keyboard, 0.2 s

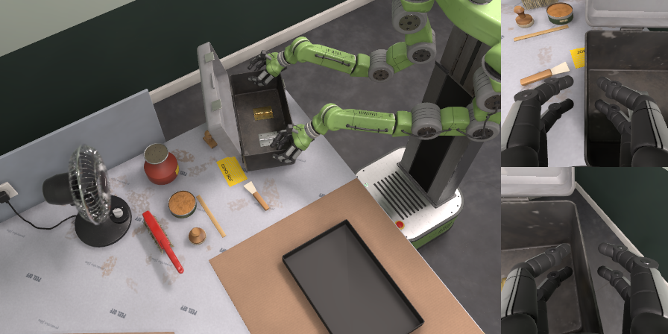R -79 1601 1426, -77 63 10, 2 -14 99, 36, tips 18 -26 147, 18 26 147, -18 26 146, -18 -26 147. L 9 1586 1036, -75 65 -11, -14 0 99, 30, tips 18 23 146, 18 -23 147, -18 -23 147, -18 24 147. Camera 2504, -5 85 52, 100 6 0

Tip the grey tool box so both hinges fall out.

R> a4 f7 s1 L> a7 f15
